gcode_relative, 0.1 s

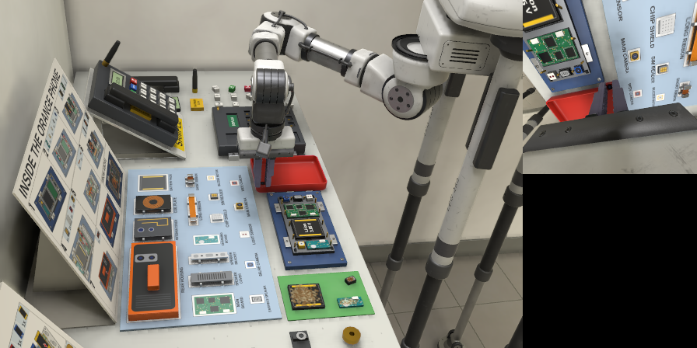R 550 179 48, -1 0 -100, 98 22 -1, 11. Base. Camera 538 1168 777, 1 -81 -58, -100 -7 7

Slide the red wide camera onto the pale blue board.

G91 G1 X15.0 Y-8.9 Z-3.8 A0.0 B0.0 C0.0 S8.3
